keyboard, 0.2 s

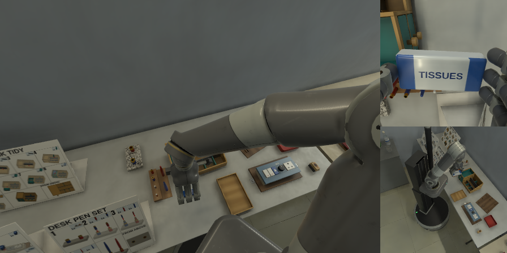R -21 688 231, 0 100 -2, 22 -2 -97, 116, tips 0 -74 176, 30 65 178, 0 65 178, -30 65 178. Base. Head 38 53. Camera 875, 0 80 60, 100 0 0

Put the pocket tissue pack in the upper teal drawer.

> r9 w55 q3 x15
